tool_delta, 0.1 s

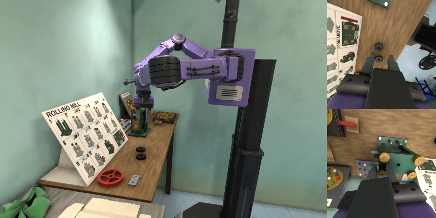R -138 280 1159, 0 100 0, 13 0 -99, 27. L -87 300 895, 0 100 0, 100 0 -1, 40. Base. Camera 452, 1 25 97, 100 -4 0

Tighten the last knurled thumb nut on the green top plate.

R477494500500500500500 L499500500 B500500500
